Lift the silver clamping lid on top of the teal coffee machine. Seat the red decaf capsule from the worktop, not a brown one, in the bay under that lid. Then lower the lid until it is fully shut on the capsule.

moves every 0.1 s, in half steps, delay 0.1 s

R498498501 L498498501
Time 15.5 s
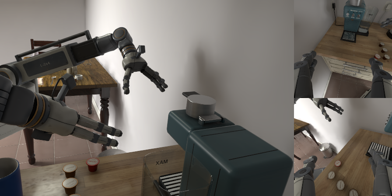C520 R469561367543553573584505447126t500425646i512574647m488574647e424535338 L502559437540559430414498449126t500575645i512426647m488426647e454532483

R498494501 L498494501
R498484501e500486500 L498484501e500486500
R498470501e500472500 L498470501e500472500
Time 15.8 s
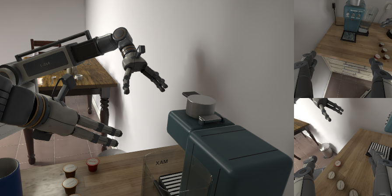C520 R469561367543553573584505447126t500425646i512574647m488574647e424534338 L502559437540560430414498449126t500575645i512426647m488426647e454531483

R498456501e500458500 L498456501e499458498
R497448499e500450500 L497448499e500452500
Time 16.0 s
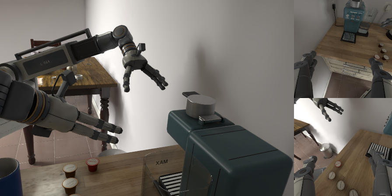C520 R469557367543553573584505447126t500425646i512574647m488574647e424530338 L502555437540560430414498449126t500575645i512426647m488426647e454527483

R497440499e500444500 L497440499e500444500
R498440501e500446500 L497442502e500446500
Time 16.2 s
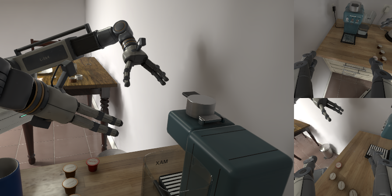C520 R469552367543553573584505447126t500425646i512574647m488574647e424524338 L502550437540560430414498449126t500575645i512426647m488426647e454521483

R498450501e500454500 L497450502e500454500
R498456501e498460501 L498456501e501458502
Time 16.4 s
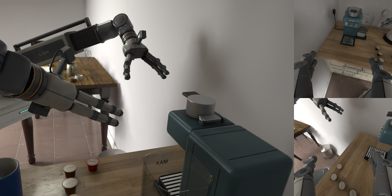C520 R469546367543553573584505447126t500425646i512574647m488574647e424519338 L502544437540560430414498449126t500575645i512426647m488426647e454516483

R498462501e498464501 L498460501e501462497
R497460502e498462501 L498460501e500462500
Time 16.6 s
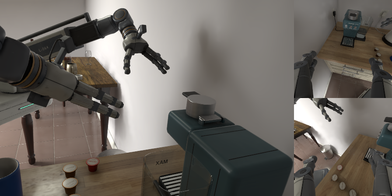C520 R469542367543553573584505447126t500425646i512574647m488574647e424516338 L502540437540560430414498449126t500575645i512426647m488426647e454512483

R497454502e498456501 L498454501e500456500
R498450501e500452500 L498448501e500452500
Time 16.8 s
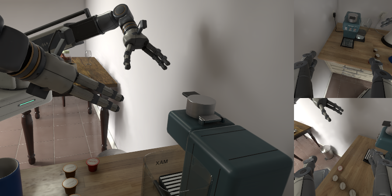C520 R469538367543553573584505447126t500425646i512574647m488574647e424511338 L502536437540560430414498449126t500575645i512426647m488426647e454508483

R498456501e500458500 L498454501e499456498
R498460501e500462500 L498460501e500462500
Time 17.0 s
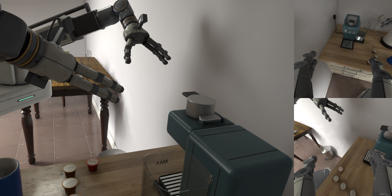C520 R469533367543553573584505447126t500425646i512574647m488574647e424507338 L502531437540560430414498449126t500575645i512426647m488426647e454503483

R498458501e500460500 L498460501e500462500
R497454499e500456500 L497454499e500458500
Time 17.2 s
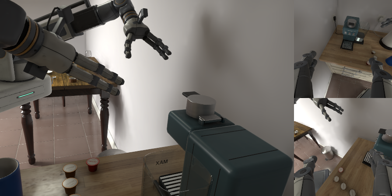C520 R469530367543553573584505447126t500425646i512574647m488574647e424505338 L502529437540560430414498449126t500575645i512426647m488426647e454502483

R497458499e500460500 L497458499e500460500
R498468501e498470501 L497468502e500468500
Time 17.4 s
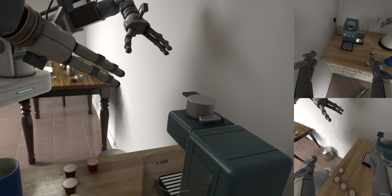C520 R469525367543553573584505447126t500425646i512574647m488574647e424499338 L502523437540560430414498449126t500575645i512426647m488426647e454495483

R498484501 L497484502
hold
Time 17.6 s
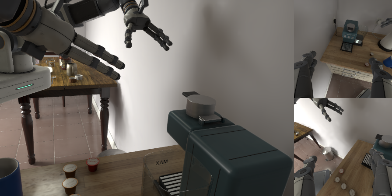C520 R469523367543553573584505447126t500425646i512574647m488574647e424497338 L502521437540560430414498449126t500575645i512426647m488426647e454494483

hold
hold
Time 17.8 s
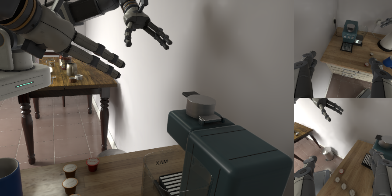C520 R469523367543553573584505447126t500425646i512574647m488574647e424497338 L502521437540560430414498449126t500575645i512426647m488426647e454494483

hold
L498496501
hold
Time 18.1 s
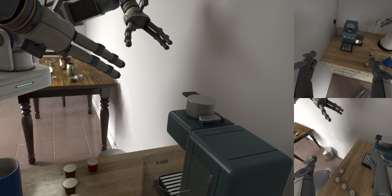C520 R469523367543553573584505447126t500425646i512574647m488574647e424497338 L502521437540560430414498449126t500575645i512426647m488426647e454494483

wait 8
R508500509497508499500t500506500i500494500m500494500 L488496522
R520506516496518501500t500512500i500488500m500488500 L478496543
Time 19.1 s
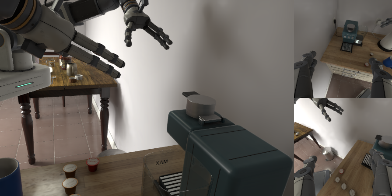C520 R469523367543553573584505446126t500425646i512573647m488573647e424497339 L502521437540560430414498449126t500575645i512426647m488426647e454493484

R531512523494528502500t500511500i500489500m500489500 L470498560
R540514524491534501500t500509499i500490499m500490499 L469498563
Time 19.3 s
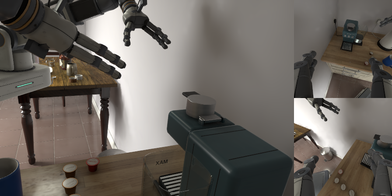C520 R471523368547554570581505442118t500431646i512567647m488567647e423497341 L500521440540560430414498449126t500575645i512426647m488426647e452494486

R543514522490538499500t500507500i500490500m500490500 L469498563
R544514519490540499500t500506500i500489500m500489500 L468496561
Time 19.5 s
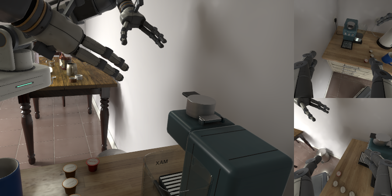C520 R476526371556557560572503431102t500439646i512559647m488559647e423498350 L496521448540559430414498449126t500575645i512426647m488426647e448494494

R543514515491540501500t500506500i500488500m500488500 L471496555
R542514513490540499500t500507500i500489498m500489498 L477498546
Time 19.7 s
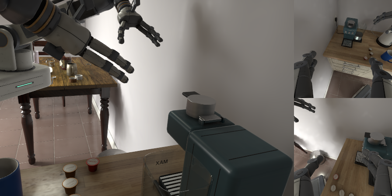C520 R481527372564559550562501421092t500443646i512552647m488552647e422499357 L493521454540559430414498449126t500575645i512426647m488426647e445494498

R542514513490540499500t500507500i500489493m500489493 L487498528
R542516513490540499500t500508500i500488487m500488487
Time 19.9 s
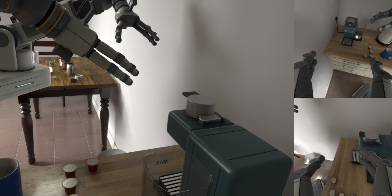C520 R485529373568560542553499415083t500446646i512546646m488546646e423499360 L492521458540559430414498449126t500575645i512426647m488426647e444494500

R543516515490540499500t500508497i500488486m500488486
R542518518490540499500t500509494i500489491m500489491
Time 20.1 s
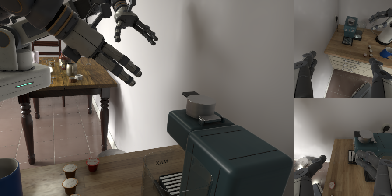C520 R491531374574561527538495408067t500452646i512535637m488535637e424501370 L491521459540559430414498449126t500575645i512426647m488426647e444494501

R542518520491540497500t500509490i500490496m500490496
R540518522491540497500t500512487i500496499m500496499
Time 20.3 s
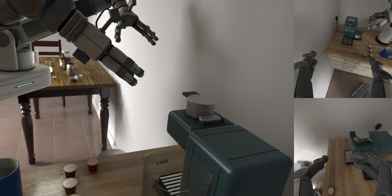C520 R494533375576562518528493404057t500456643i512530632m488530632e425501374 L491521459540559430414498449126t500575645i512426647m488426647e444494501

R540516522491540497500t500511489i500495499m500495499
R540518524491540497500t500508494i500497500m500497500
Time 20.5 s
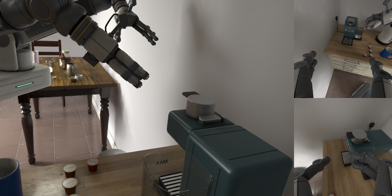C520 R500535377579561502511489401043t500466633i512526631m488526631e429504386 L491521459540559430414498449126t500575645i512426647m488426647e444494501

R540518524491540497500t500506498
R539518523491540497500t500505500i500499500m500499500
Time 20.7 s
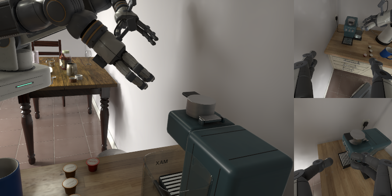C520 R504537379579560489497486401036t500471629i512524631m488524631e433507394 L491521459540560430414498449126t500575645i512426647m488426647e444494501

R537518521491540497500t500495503i500498499m500498499
R535518518490542495500t500503500i500500499m500500499
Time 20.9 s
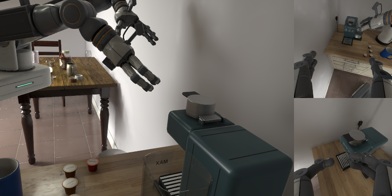C520 R508539381577559477484483403032t500474630i512523631m488523631e438509402 L491521459540560430414498449126t500575645i512426647m488426647e444494501

R534514512490542495500i500501500m500501500
R532514505490540495500i500501501m500501501
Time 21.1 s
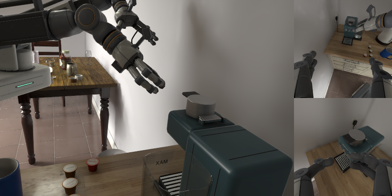C520 R512541383574557464470480407033t500473631i512522630m488522630e444512409 L491521459540560430414498449126t500575645i512426647m488426647e444494501

R528510496490538495500
R523506488490536495500
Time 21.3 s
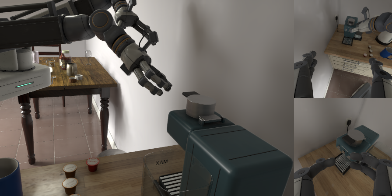C520 R515543383569554452457477412031t500476630i512523631m488523631e450514415 L491521459540559430414498449126t500575645i512426647m488426647e444494501

R517500482492530495500
R511500483495520496500
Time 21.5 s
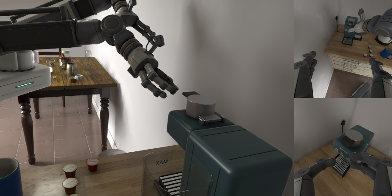C520 R518543381563551442447475419030t500476629i512523631m488523631e455515417 L492521459540559430414498449126t500575645i512426647m488426647e444494501

R502500489499510498500
R497498495500504500500
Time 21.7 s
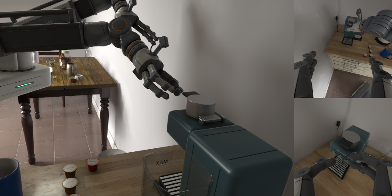C520 R519544380560550438442475423030t500476629i512523631m488523631e457516418 L492521459540559430414498449126t500575645i512426647m488426647e444494501

hold
R497496499
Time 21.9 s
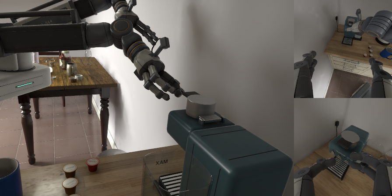C520 R518544379560550438441475423030t500476629i512523631m488523631e457516418 L491521459540559430414498449126t500575645i512426647m488426647e444494501

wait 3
R497494499 L494494499
hold
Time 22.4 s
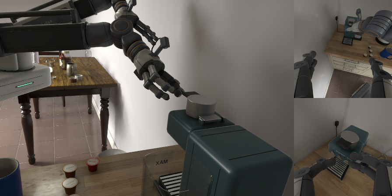C520 R519544379560550438441475423030t500476629i512523631m488523631e457516418 L491521459540559430414498449126t500575645i512426647m488426647e444494501

hold
hold
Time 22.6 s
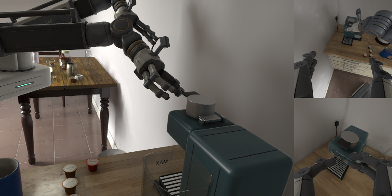C520 R518543379560550438441475423030t500476629i512523631m488523631e457516418 L491520459540559430414498449126t500575645i512426647m488426647e444494501

R505500482
R513504465
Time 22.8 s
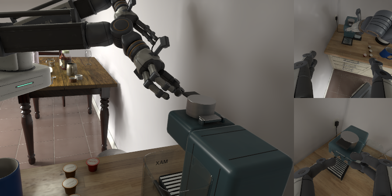C520 R519543379560550438441475423030t500476629i512523631m488523631e457516418 L491520459540559430414498449126t500575645i512426647m488426647e444494501

R517504456500498500500
R516502459
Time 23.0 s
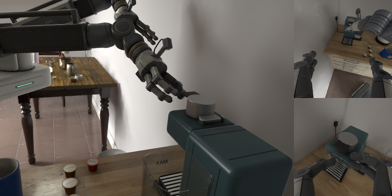C520 R521544374560550438441475423030t500476629i512523631m488523631e459516413 L491520459540559430414498449126t500575645i512426647m488426647e444494501

R512498464
R509498473502500496500
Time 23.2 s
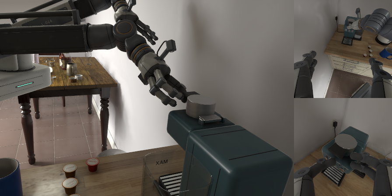C520 R522545371560550438442475423030t500476629i512523631m488523631e460517411 L491520459540559430414498449126t500575645i512426647m488426647e444494501

R503498486506502491500
R498500494513504487500
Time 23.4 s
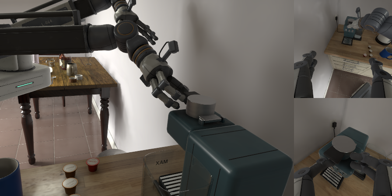C520 R523545368561550438441476423030t500476629i512523630m488523631e461517409 L491520459540559430414498449126t500575645i512426647m488426647e444494501

R496500498520506480500
R496498498524508475500
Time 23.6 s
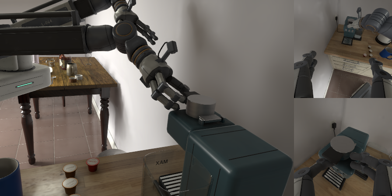C520 R523545368562550440439483423030t500476629i512523631m488523631e460517407 L491520459540559430414498449126t500575645i512426647m488426647e444494501

R494496499526510474500
R496492498526510474500
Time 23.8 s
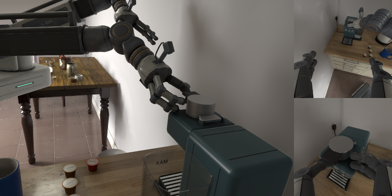C520 R523545368565549442436496424030t500476629i512523631m488523631e459517406 L491520459540559430414498449126t500575645i512426647m488426647e444494501

R495492496528510473500
R496490493528510473500m500499500
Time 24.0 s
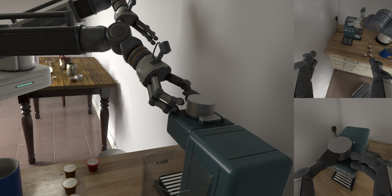C520 R523544368568548445433512427031t500475630i512523631m488524631e456518404 L491520459540559430414498449126t500575645i512426647m488426647e444494501

R496492493524508475500
R497492495520506480500
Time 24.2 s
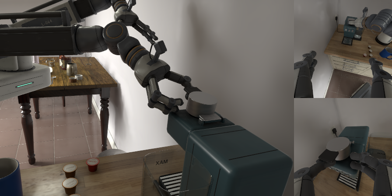C520 R523543367570547446432521430031t500476630i512523631m488523631e455518404 L491520459540559430414498449126t500575645i512426647m488426647e444494501

R498484497513504487500
R501474494m500499500
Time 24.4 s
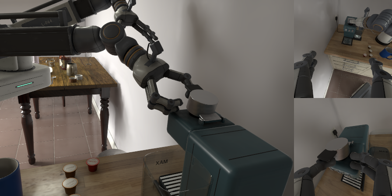C520 R522543367572546448432530432030t500476629i512523631m488523631e454518402 L491520459540559430414498449126t500575645i512426647m488426647e444494501

R505458485494502499500
R506446477486500504500
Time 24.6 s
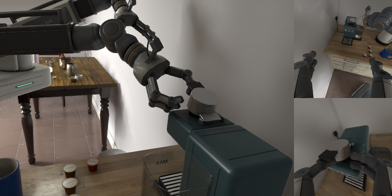C520 R523540366572545448433531433030t500476629i512523631m488523631e454516402 L491520459540559430414498449126t500575645i512426647m488426647e444494501

R512440466478500510500m500501500
R516440454471500514500m500501500
